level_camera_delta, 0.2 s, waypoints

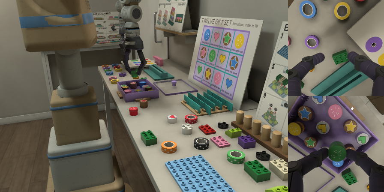R -51 270 1094, 0 100 0, -82 0 57, 25, tips 0 -19 146, 0 22 146. L -106 242 1450, 0 100 0, 44 0 90, 38, tips 0 27 146, 0 -27 147. Base. Camera 363, -2 33 94, 100 5 0

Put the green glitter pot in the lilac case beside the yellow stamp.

R501527500500500500485t500510496i500484495 L500500500500500500501t500499500i500500500 B500500500
